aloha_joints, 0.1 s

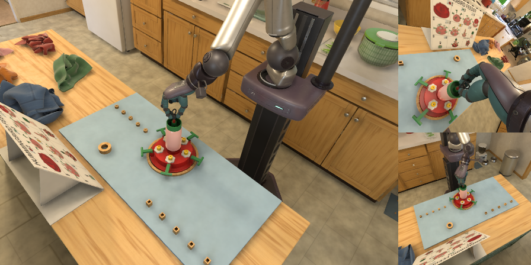R joints 42 22 36 119 -74 41 106, 479 -149 230, 0 0 -100, 55 -84 0, 9, tips 15 35 124, 24 59 126, 6 59 126, -10 43 56, -22 42 51. Torso joints 797. Base. Camera 987 322 843, -58 -41 -71, -64 76 9
[0.725, 0.389, 0.632, 2.071, -1.299, 0.708, 1.842, 0.09, 0.015, 0.035, 0.124, 0.024, 0.059, 0.126, 0.006, 0.059, 0.126, -0.010, 0.043, 0.056, -0.022, 0.042, 0.051, 0.797, 0.000, 0.000, 0.000]

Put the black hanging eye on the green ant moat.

[0.717, 0.400, 0.623, 2.075, -1.320, 0.705, 1.864, 0.00, 0.017, 0.046, 0.120, 0.023, 0.052, 0.123, 0.006, 0.053, 0.123, -0.010, 0.043, 0.056, -0.021, 0.042, 0.051, 0.797, 0.000, 0.000, 0.000]
